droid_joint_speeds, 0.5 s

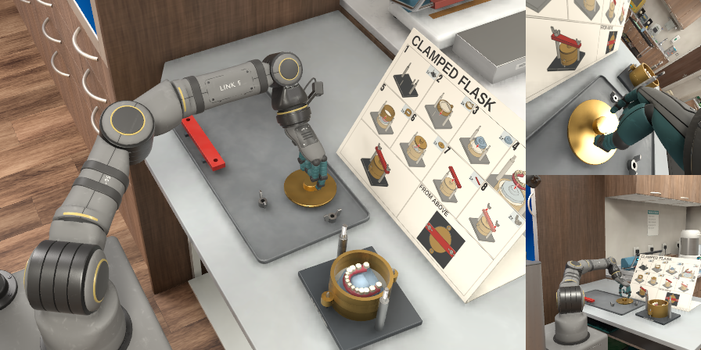R joints 125 -74 105 57 31 88 93, 554 116 45, 0 0 -100, -1 -100 0, 29, tips 13 9 104, 13 67 105, 5 36 63. Torso joints 529. Base. Camera 27 -698 1038, 32 62 -72, 89 -46 0

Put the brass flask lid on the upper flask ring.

[0.01, 0.01, 0.09, 0.02, -0.05, -0.05, 0.04, 0.68, 0.000, 0.001, 0.000, 0.000, -0.001, 0.000, 0.000, 0.002, 0.000, 0.001, 0.000, 0.000, 0.000]
